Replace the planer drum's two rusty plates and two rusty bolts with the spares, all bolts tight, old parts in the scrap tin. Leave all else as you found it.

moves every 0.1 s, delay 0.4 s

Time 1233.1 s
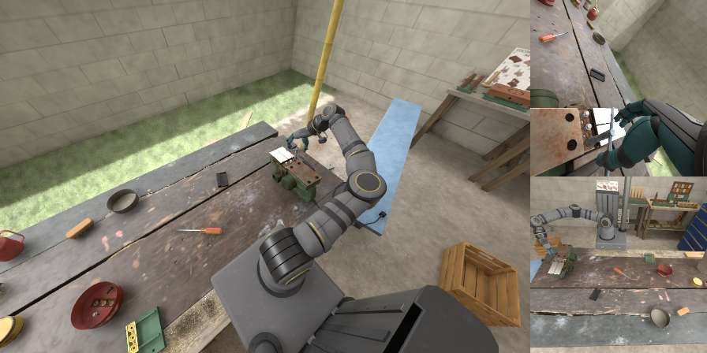C551 R535637402501600500405501530053t513507605i520572605m505572605e564597319 E462552

R499491496501585501500
R498492496502585501500
R499492496502585501500e407415500
R500490497503586500500e411443513
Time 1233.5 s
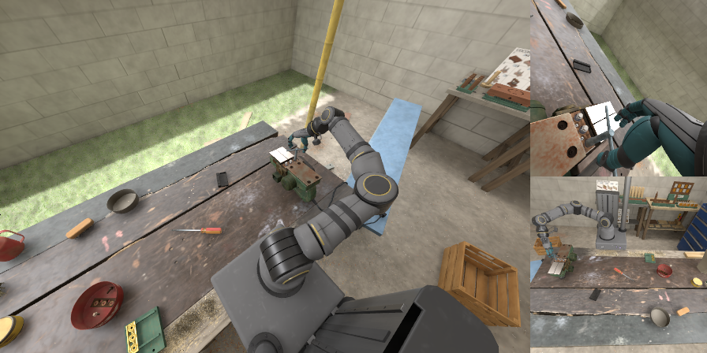C551 R536636402502600499425502566053t513507605i520572605m505572605e567590310 E462552

R501489499504587499500e431472524
R501490500504587498500e452496535
R500492501503587497500e468514547
R498495501502587497500e477528556
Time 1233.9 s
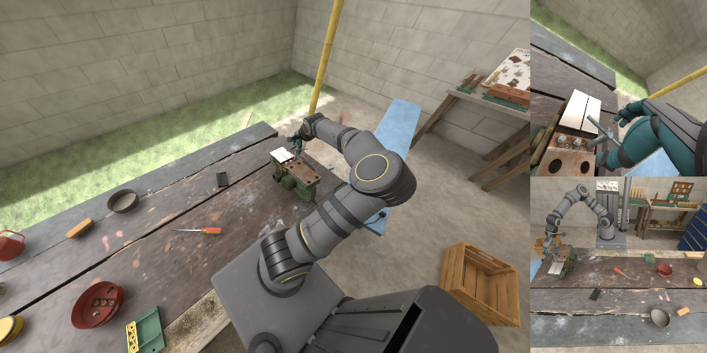C551 R535635401501600496502504600053t513507605i520572605m505572605e551562304 E462552

R497497500501587497500e479539561
R496499499499587497500
R495501499498587498500
R494504498498571498500
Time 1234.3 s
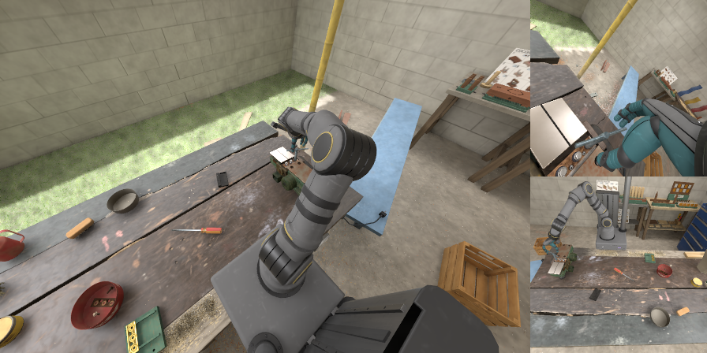C551 R536632400498600499579503561053t513507605i520572605m505572605e534556312 E462552

R494508498498546498500
R496513498
R498517499
R500515499500488500500e508495495
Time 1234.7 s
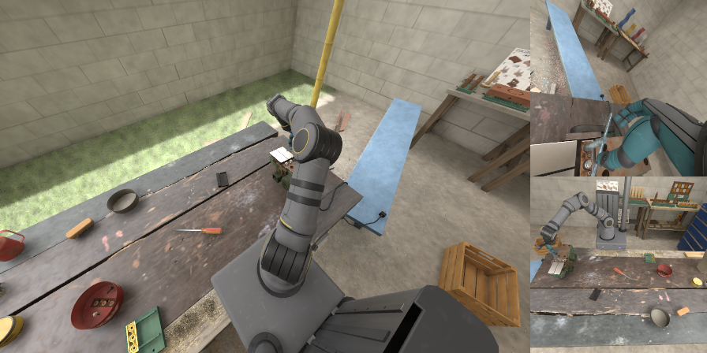C551 R536631401499600501597502475053t513507605i520572605m505572605e527568329 E462552

R501511500500462500500e515473479
R502504499500438501500e520454462
R502500499500423500500e520447450
R501499499500417500500
